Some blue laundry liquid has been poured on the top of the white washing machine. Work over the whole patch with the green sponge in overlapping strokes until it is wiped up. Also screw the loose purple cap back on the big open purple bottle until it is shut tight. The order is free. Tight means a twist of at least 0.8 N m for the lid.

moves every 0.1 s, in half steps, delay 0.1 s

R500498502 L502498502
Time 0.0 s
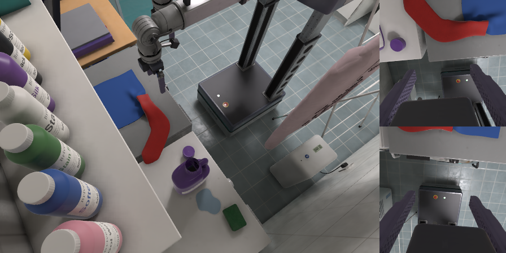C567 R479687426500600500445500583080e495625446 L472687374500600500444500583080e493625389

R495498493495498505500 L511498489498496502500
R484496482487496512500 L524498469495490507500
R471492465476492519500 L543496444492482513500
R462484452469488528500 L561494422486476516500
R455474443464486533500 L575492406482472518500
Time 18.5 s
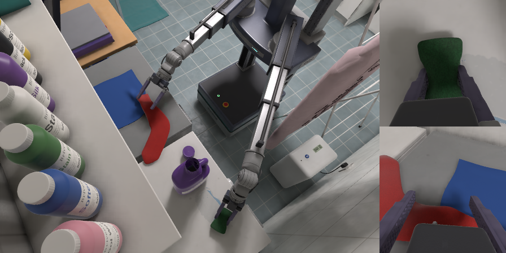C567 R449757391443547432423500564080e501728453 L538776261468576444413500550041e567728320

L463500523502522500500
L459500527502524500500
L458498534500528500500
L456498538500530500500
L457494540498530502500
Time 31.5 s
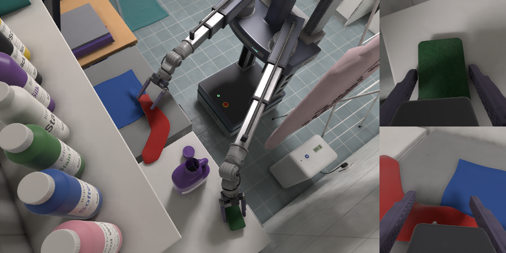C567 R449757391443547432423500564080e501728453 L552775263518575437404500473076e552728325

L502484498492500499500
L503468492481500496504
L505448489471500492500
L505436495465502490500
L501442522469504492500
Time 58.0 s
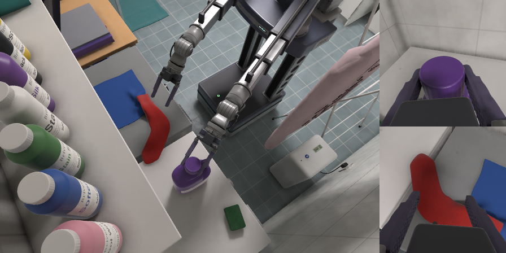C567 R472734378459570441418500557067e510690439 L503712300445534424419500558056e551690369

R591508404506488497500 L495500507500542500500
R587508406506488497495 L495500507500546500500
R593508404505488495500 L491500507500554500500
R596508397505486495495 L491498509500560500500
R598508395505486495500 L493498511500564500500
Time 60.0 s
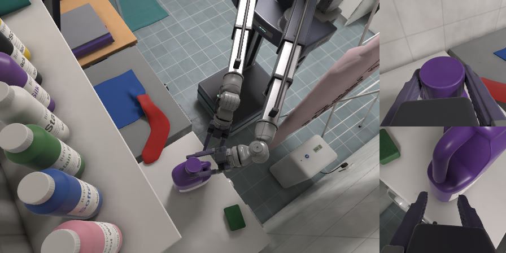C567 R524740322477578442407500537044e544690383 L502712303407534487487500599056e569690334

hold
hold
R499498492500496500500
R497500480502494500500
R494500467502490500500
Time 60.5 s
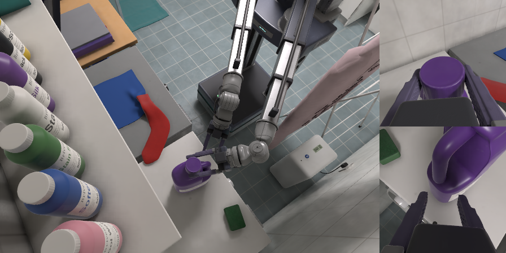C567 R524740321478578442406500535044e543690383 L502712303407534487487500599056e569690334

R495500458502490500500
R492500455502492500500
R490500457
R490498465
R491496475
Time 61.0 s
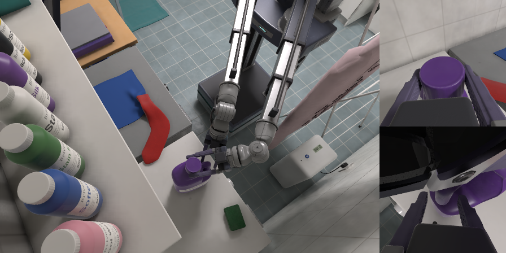C567 R522741311482580442405500530044e539690372 L502712303407534487487500599056e569690334

R494496487
hold
R500496502500500500460
R500496502500500500460
R500496502500500500460
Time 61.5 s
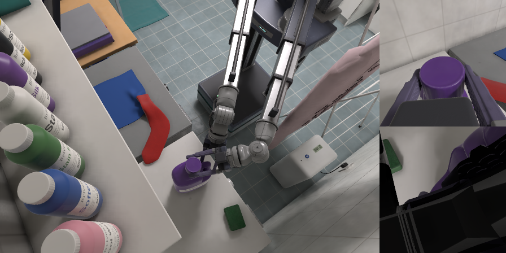C567 R521741308482580442405500530044e538690369 L502712303407534487487500599056e569690334

R500498502500500500460
R500498502500500500467
hold
hold
hold
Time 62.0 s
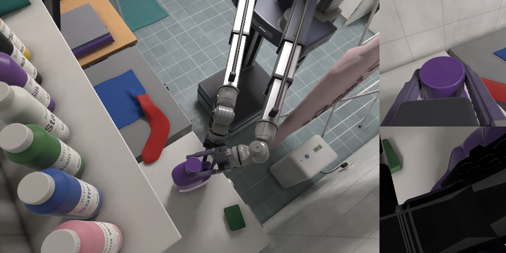C567 R521741308482580442405500530024e538690369 L502712303407534487487500599056e569690334

hold
hold
L499496504500510500500
L501496504500522500500
L501496506500530500500
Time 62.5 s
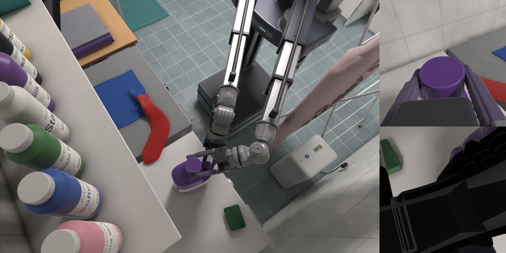C567 R521741308481580442405500530024e538690369 L502712303407534489488500599056e569690334

L501496506500530500500
L499496506500528500500
L499496504500528500500
L499496504500528500500
L501496504500526500500
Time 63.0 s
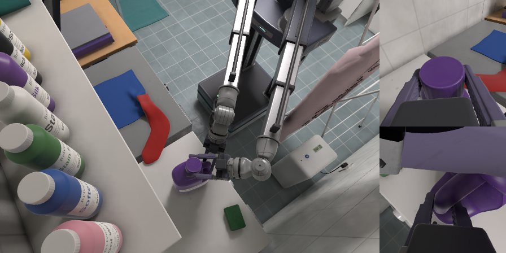C567 R521741308482580442405500530024e538690369 L502712304407534515516500599056e569690320

L501496504500526500500
L501496504500528500500
L501496504500528500500
L501496504500528500500
L501496504500530500500
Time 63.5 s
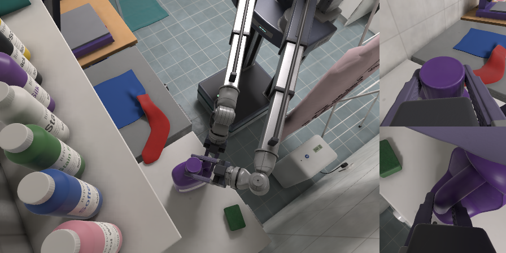C567 R521741308481580442405499531024e539690368 L502712305412534534536500593056e566690309

L501496504498530500500
L501496504498524500500
L500496502498516500500
L500496500500512500500
L502496500500510500500
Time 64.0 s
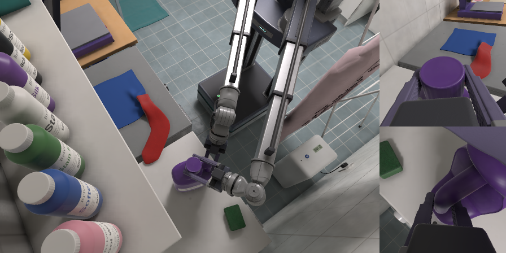C567 R521740307481579442405500531024e539690368 L502712306419534547550500587056e562690301

L502496500498510500500
L502496500498510500500
hold
hold
R497496506500498500521 L500496500500504500524
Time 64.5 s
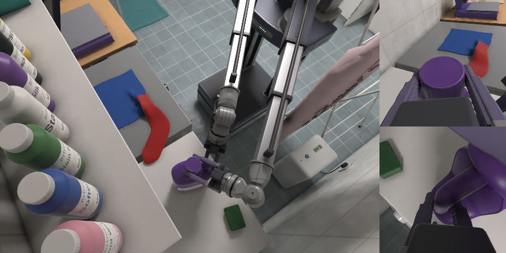C567 R521740307481579442405500531024e539690368 L502712307420534549552500585056e561690300

R499496506500500500500 L500492502500500502500
R505496520 L496478502505500507500
R509496537 L493460505508502515500
R512494559 L489440509513500523500
R503492570498502500517 L490434513513494525500
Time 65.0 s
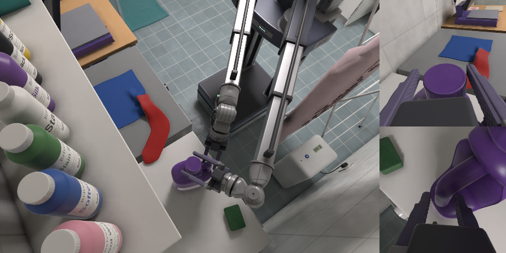C567 R523741311481579442405500531040e540690371 L501708307418527551552500585074e561690299

R482490579494502501500 L494444513511482521500
R456486580492504503508 L500464514506468513500
R436482581490506503500 L506484515503458506500
R426480582488506503508 L510496515500450500500
R422480582488506503500 L514502512500448498500
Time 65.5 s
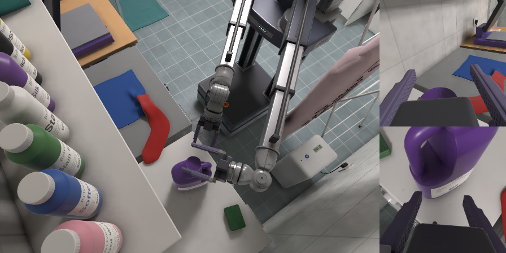C567 R514738330478576438406500534065e536690391 L501699310406514531532500595080e567690311

R420480583489506505508 L516504512499446496500
R420480581489506505500 L515504510499446496500
R423480578488506503504 L518504512499444496500
R434482567490504503500 L520506512499444496500
R452486550492504503500 L524510513501444494500
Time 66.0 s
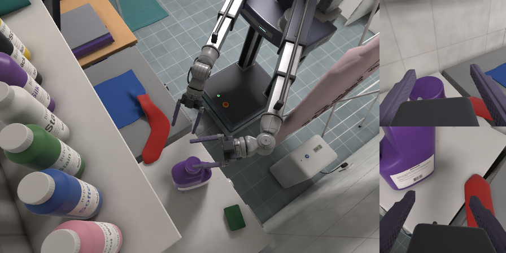C567 R495734350472569433408500538080e523690413 L505701312402517486485500599080e575690341

R474490530 L532522516505446489500
L543538521508450483500
L560562527515458472500
L572584531522464463500
L581594536527468460500
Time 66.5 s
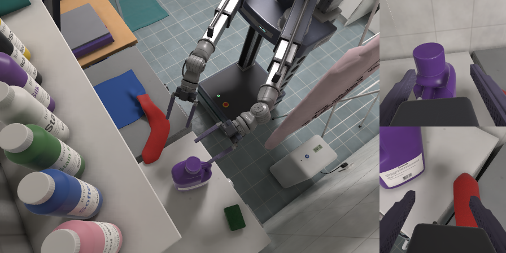C567 R490732355471567431408500539080e519690420 L516711316420533450446499584080e576690369

L581592536529470460500
R498498502 L572578531528474466500
L556558525521478475500
L532532514514488484500
L513512506
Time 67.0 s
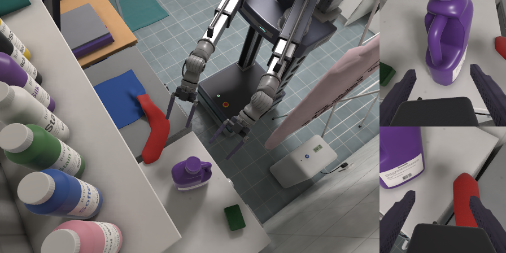C567 R490732355471567432408500540080e519690420 L533730324445562445429500570080e578690381

L502502502
hold
hold
hold
hold
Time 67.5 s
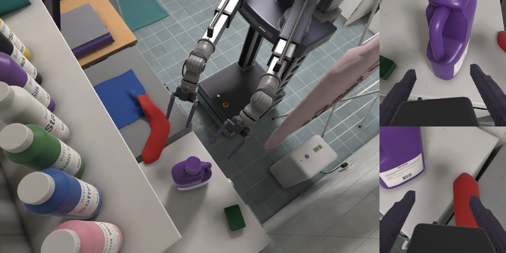C567 R490732355471567432408500539080e519690420 L533731324446564446429500570080e578690381

R502498502 L498496502
L496496502
hold
hold
hold
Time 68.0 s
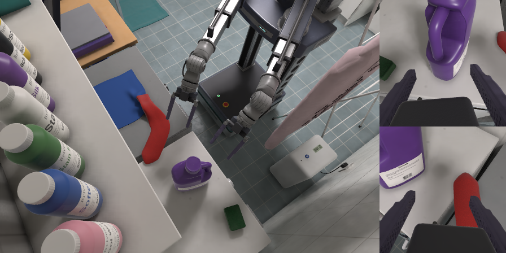C567 R490732355471567432408500539080e519690420 L533731324446564446429500570080e578690381

hold
hold
hold
hold
hold
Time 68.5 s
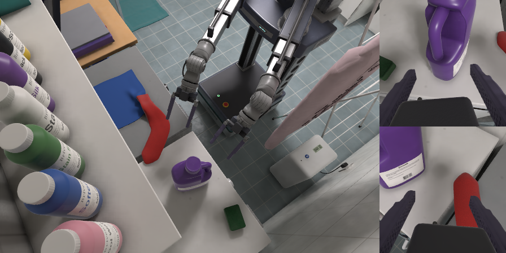C567 R490732355471567432408500539080e519690420 L533731324446564446429500570080e578690381

hold
hold
hold
hold
hold
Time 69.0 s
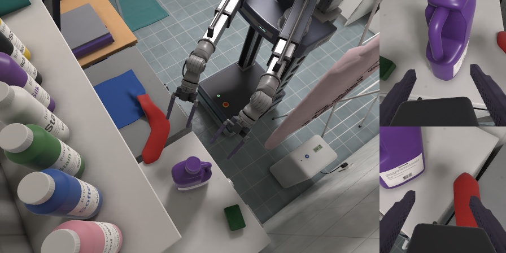C567 R490732355471567432408500540080e519690420 L533731324446564446429500570080e578690381

hold
hold
hold
hold
hold
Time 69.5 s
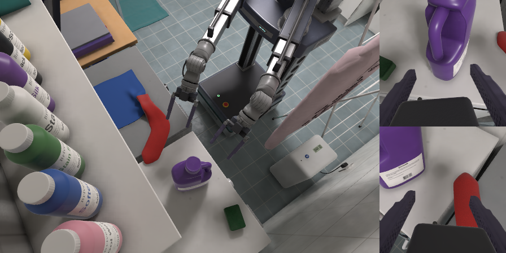C567 R490732355471567432408500540080e519690420 L533731324446564446429500570080e578690381

done
